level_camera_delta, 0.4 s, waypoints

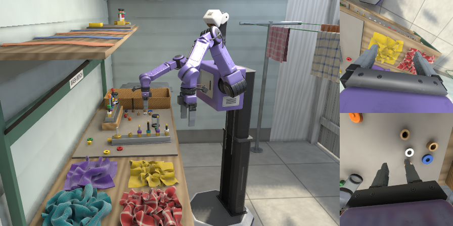R -180 660 1997, 1 100 -1, -4 1 100, 43. L 80 458 1199, 0 100 0, 28 0 -96, 94. Base. Camera 749, 0 33 94, 100 0 0

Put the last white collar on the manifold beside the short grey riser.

R489534544501495500500 L500500500 B500500500
